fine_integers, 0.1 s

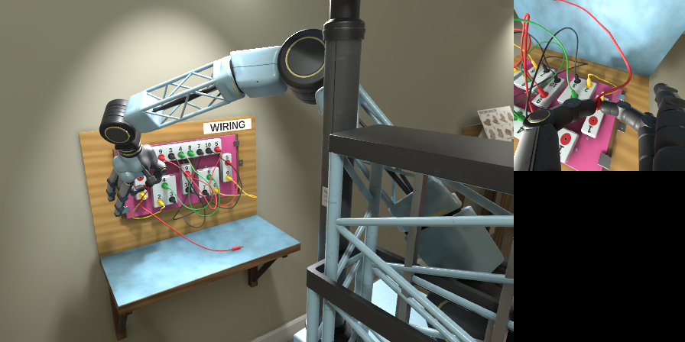R -168 845 997, 32 51 -80, -94 8 -32, 4, tips 0 -17 158, 30 101 174, 0 11 160, -30 95 176. Base. Camera -499 -143 1342, 58 76 -29, 79 -61 -1
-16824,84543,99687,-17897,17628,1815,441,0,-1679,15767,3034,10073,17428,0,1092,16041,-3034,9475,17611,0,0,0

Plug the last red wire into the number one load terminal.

-16346,86037,100081,-17751,17632,1812,0,0,-629,15117,3034,9923,17478,0,-608,14941,-3034,9225,17711,8,-2,3
